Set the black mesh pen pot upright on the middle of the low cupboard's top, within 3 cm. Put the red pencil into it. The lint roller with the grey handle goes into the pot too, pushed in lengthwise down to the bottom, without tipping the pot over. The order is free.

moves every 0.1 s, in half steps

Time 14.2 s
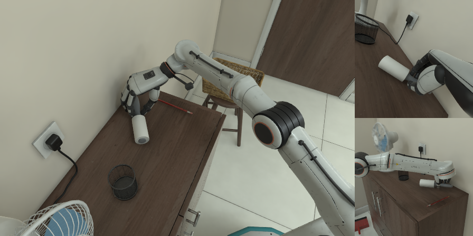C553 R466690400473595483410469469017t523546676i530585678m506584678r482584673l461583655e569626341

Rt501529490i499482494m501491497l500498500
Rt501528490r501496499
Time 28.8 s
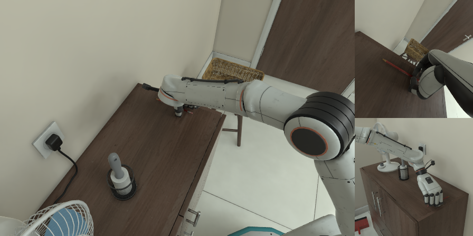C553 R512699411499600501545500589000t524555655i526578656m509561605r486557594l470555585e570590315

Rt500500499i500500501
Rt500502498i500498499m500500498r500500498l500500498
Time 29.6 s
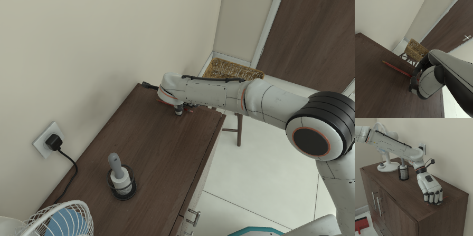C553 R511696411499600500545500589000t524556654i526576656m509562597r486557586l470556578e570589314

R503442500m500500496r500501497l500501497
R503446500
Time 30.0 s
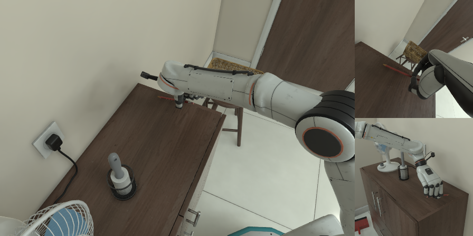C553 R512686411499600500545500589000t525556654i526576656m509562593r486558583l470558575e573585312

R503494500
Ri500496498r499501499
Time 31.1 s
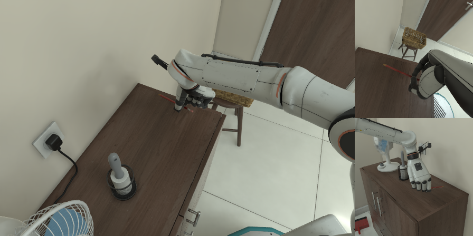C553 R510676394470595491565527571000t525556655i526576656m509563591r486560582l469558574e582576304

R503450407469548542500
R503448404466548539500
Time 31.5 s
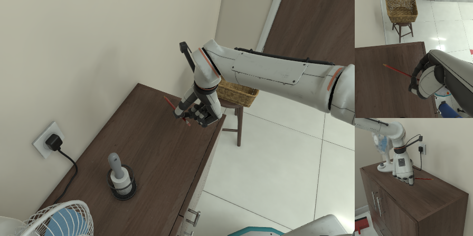C553 R508665373439578487571561535000t525556655i526576656m509563591r486560582l469558574e595567293

R501450400459546534500
R500452402458544533500
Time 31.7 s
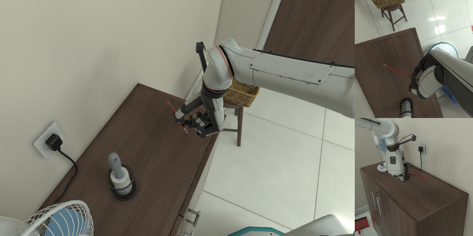C553 R507659362427568489567574512000t525556655i526576656m509563591r486560582l469558574e601564286

R497452402456542531500
R496452401452540530500
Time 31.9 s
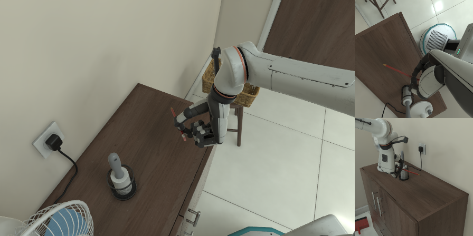C553 R506653352418557493557581490000t525556655i526576656m509563591r486560582l469558574e607563280

R497452399450538529500
R494452402449536528500
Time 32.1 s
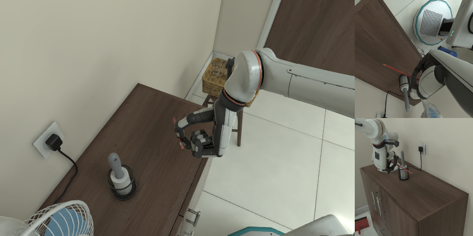C553 R505647341411546497544583466000t525556655i526576656m509563591r486560582l469558574e613562274

R489454409447534527500
R475460420444532524500
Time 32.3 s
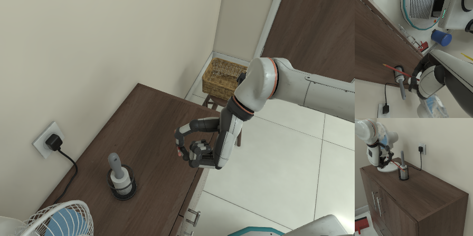C553 R503642331407537502530578445000t525556655i526576656m509563591r486560582l469558574e618561268

R458468435442528520500
R437478454436524518500
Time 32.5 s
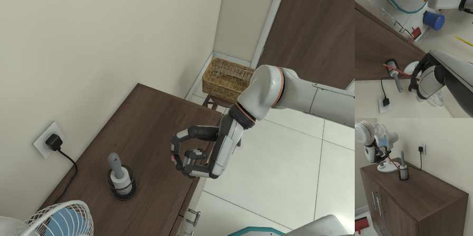C553 R499638323405531506517566427000t525556655i526576656m509563591r486560582l469558574e619562267

R422486472436522515500
R411494489436520512500
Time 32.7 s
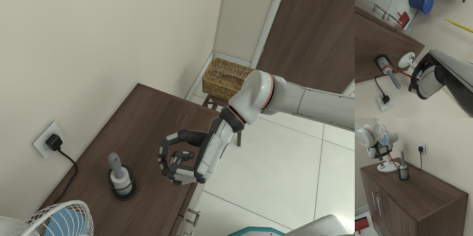C553 R490636320404528508507547412000t525556655i526576656m509563591r486560582l469558574e614562272

R404498497437518511500
R417500504448516510500
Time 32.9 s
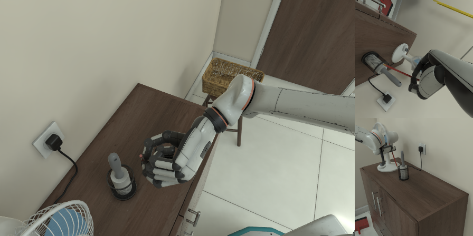C553 R479636320404527508499525403000t525556655i526576656m509563591r486560582l469558574e607562279

R433500503458512507500
R455498502471508507500
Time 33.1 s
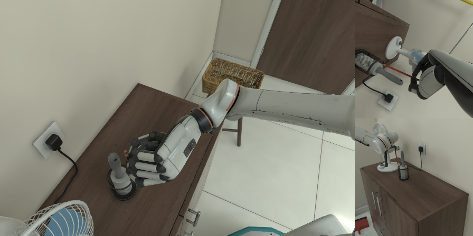C553 R471636320404527509493508401000t525556655i526576656m509563591r486560582l469558574e601564284

R473498501482506506500
R489498501
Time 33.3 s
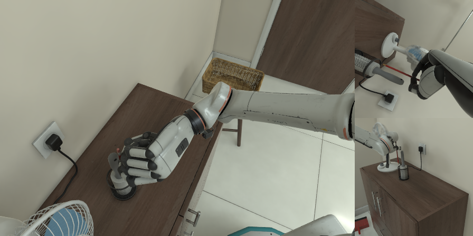C553 R468636320404527509492502400000t525556655i526576656m509563591r486560582l469558574e599565286

hold
hold
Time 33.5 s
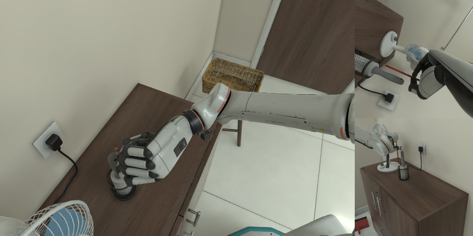C553 R467636320404526509491500400000t525556655i526576656m509563591r486560582l469558574e598565287

hold
R498504499
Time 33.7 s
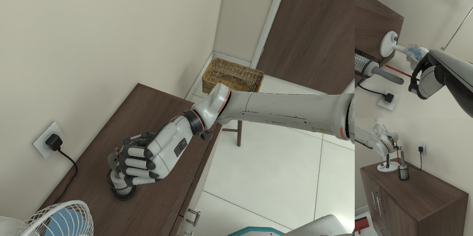C553 R467636320404525509491500400000t525556655i526576656m509563591r486560582l469558574e598565287

R497508497
R495514496
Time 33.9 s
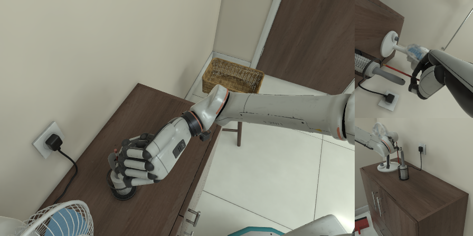C553 R466637320404525509491500400000t525556655i526576656m509563591r486560582l469558574e597565287

R498522496
R500528497
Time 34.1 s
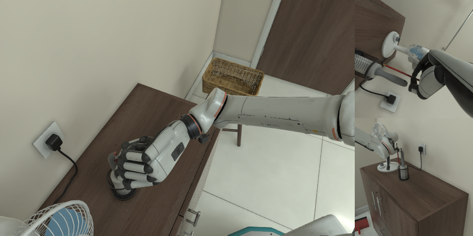C553 R466639320404526509491500400000t525556655i526576656m509563591r486560582l469558574e596566288

R501532498
R501540498
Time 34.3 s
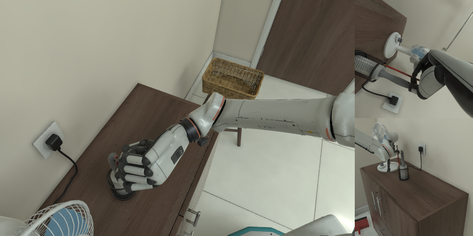C553 R466643320404525509491500400000t525556655i526576656m509563591r486560582l469558574e595566289

R503546500
R503556500
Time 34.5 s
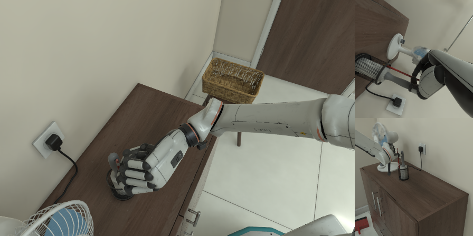C553 R466650320404525509491500400000t525556655i526576656m509563591r486560582l469558574e593567291

R503558500
R503554500
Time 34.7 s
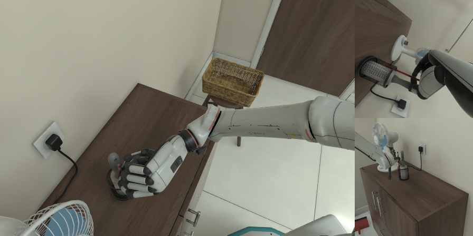C553 R466655320404525509491500400000t525556655i526576656m509563591r486560582l469558574e590569294

R503548500
R503538500
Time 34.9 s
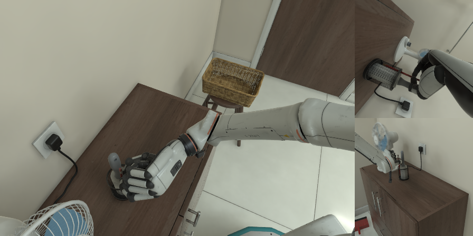C553 R465662320404525509491500400000t525556655i526576656m509563591r486560582l469558574e587571296

R503528500
R504516498
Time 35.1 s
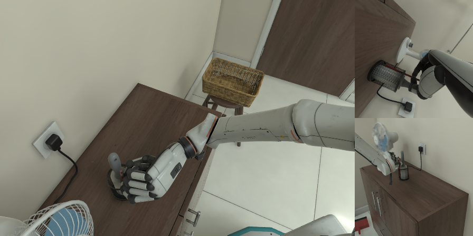C553 R465665320404525509491500400000t525556655i526576656m509563591r486560582l469558574e585572298

R504508498
hold
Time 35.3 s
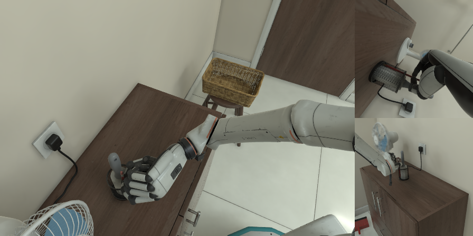C553 R466666320404525509491500400000t525556655i526576656m509563591r486560582l469558574e585572298

hold
hold
R500496500t500501500i500498499
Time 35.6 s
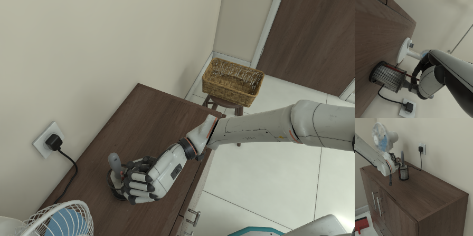C553 R466666320404525509491500400000t525556655i526576656m509563591r486560582l469558574e585572298

R500494500t500499500i500499500
R503494500i500501500
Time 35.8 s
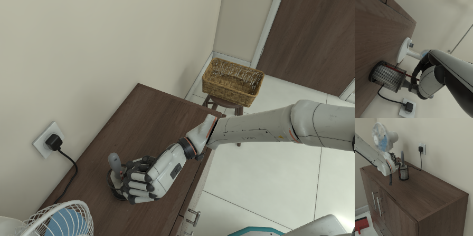C553 R465666320404525509491500400000t525556655i526576657m509563591r486560582l469558574e585572298

Rt500498500i500502500
R508496499t500498500i500503500
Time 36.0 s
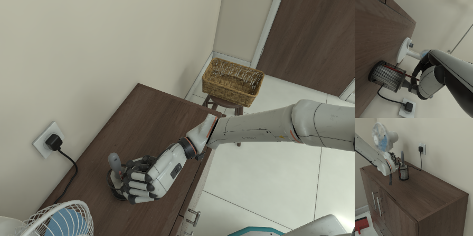C553 R466665320404525509491500400000t524555655i526577657m509563591r486560582l469558574e585572298

R513494497t500495500i499506500m500500503r500499503l500499502
R521488496t500490500i498511500m500499508r500500505l500500504
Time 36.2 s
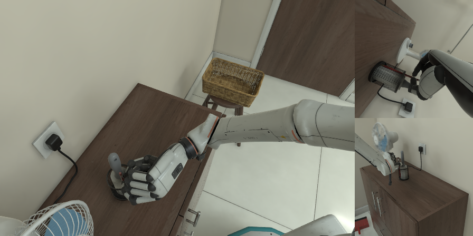C553 R467665320404525509491500400000t524552655i526580657m509563592r486559582l469558575e586572298

R528482497t500486501i498515500m500500509r500499506l500499505
R534472497t499484501i498516500m500500503r500500505l500500504
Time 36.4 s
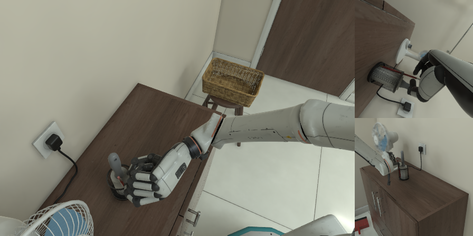C553 R469664320404525509491500400006t524547655i525586657m509562597r486559586l469558577e588570296

R537458496t496483508i497516507m500500503
R538442495t495485515i497516518m499499505r500500503l501500502
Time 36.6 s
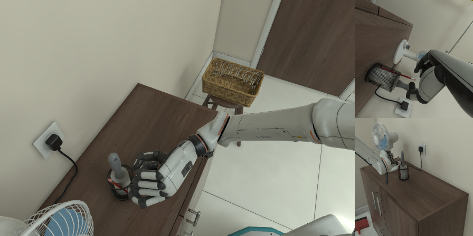C553 R473659319404525509490500400026t523534658i523600659m509562599r486559589l468558580e592568293

R537430496t498485518i498516519r500500503l501500502
R533430498t502490512i500510511m500500504l501500502
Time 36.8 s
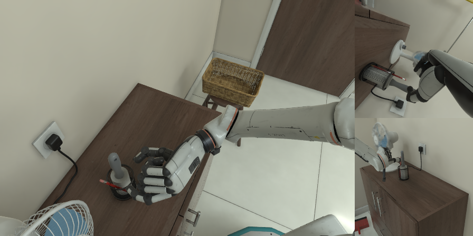C553 R478651319404525509490500400042t520523671i521612674m509561604r486559591l469557581e598565289

R525438497t502495505i500505504r500499502l500499502
R517454498
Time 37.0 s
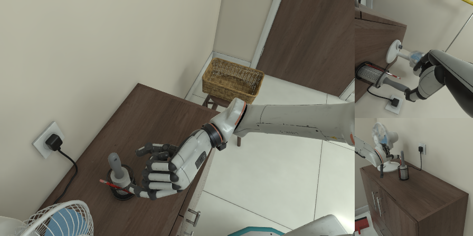C553 R480645318404525509490500400050t522518676i521617678m509562606r486559592l469557583e603564284

R511472499t502498500r500499501l501499501
R507484501t501497501r500499501l501499501
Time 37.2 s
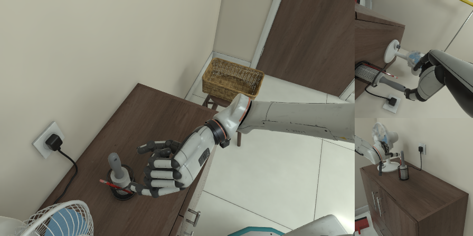C553 R482642318404526509491500400050t523518676i521617678m509562606r486558593l469556583e604563283

Rt499498501
hold
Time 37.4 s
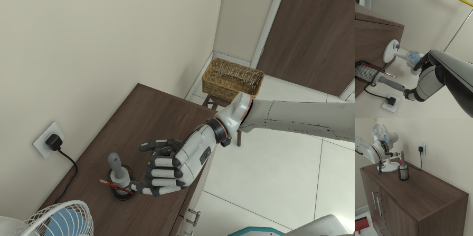C553 R482641318404526509491500400052t523516677i521617678m509562606r486557594l469556584e605563282

hold
hold
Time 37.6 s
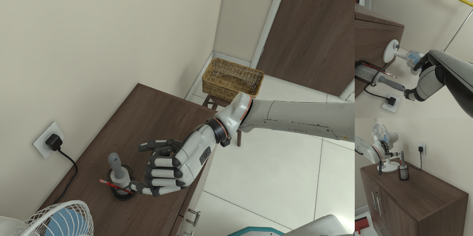C553 R482641318404526509491500400052t522516677i521617678m509562606r486557594l469556584e605563282

hold
hold
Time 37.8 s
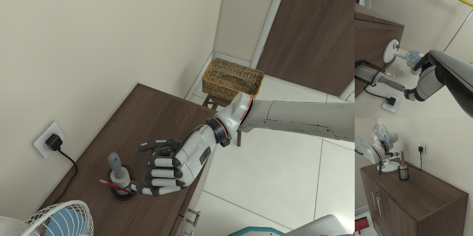C553 R482641318404525509491500400052t522516677i521617678m509562606r486557594l469555584e605563282

hold
hold
